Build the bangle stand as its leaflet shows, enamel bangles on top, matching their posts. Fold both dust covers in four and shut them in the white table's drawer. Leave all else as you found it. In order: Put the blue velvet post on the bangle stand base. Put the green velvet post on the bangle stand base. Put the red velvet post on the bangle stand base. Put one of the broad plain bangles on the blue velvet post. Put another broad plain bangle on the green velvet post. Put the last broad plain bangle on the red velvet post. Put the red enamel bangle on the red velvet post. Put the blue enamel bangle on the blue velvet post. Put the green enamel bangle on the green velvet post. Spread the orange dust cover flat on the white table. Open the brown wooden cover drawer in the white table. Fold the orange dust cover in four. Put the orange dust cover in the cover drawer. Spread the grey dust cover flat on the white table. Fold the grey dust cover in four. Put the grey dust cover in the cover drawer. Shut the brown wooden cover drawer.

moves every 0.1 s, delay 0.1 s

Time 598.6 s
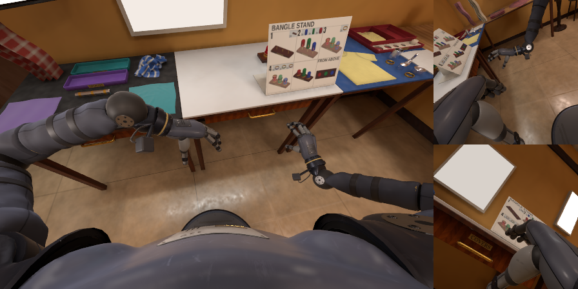C558 R584636345477556580489417555093t515493624i521601626m504601626r487602621l472600604e635569255 L488598303519596480409510460093t515507624i521399626m504399625r488398622l472400605e381571285 E497558

R507490486496499499500
R507491488497499499500
R505493491497499500500
R503495494
hold
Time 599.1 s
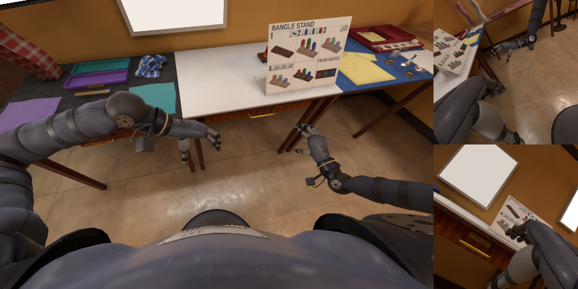C558 R587631339476561575487421560093t515493624i521601626m504601626r487602621l472600604e637560251 L488598303519596480409510460093t515507624i521399626m504399625r488398622l472400605e381571286 E497558

hold
R501500500
hold
hold
hold
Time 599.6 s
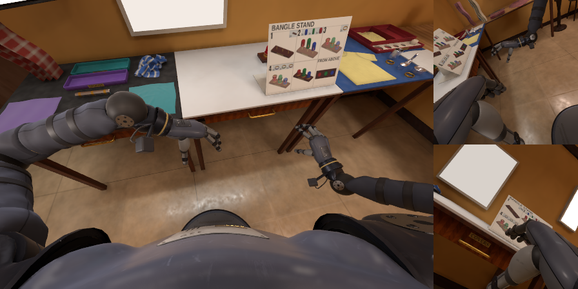C558 R588631338476561575487421560093t515493624i521601626m504601626r487602621l472600604e637560251 L488598303519596480409510460093t515507624i521399626m504399625r488398622l472400605e381571285 E497558

hold
hold
hold
hold
hold
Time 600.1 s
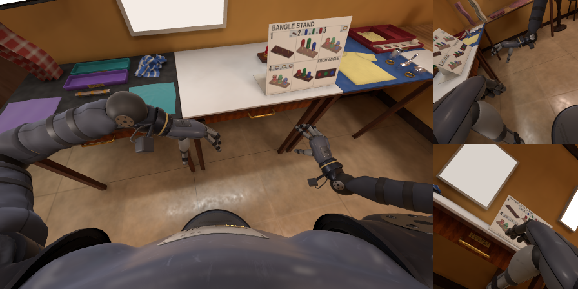C558 R588631338476561575487421560093t515493624i521601626m504601626r487602621l472600604e637560251 L488598303519596480409510460093t515507624i521399626m504399625r488398622l472400605e381571285 E497558

done
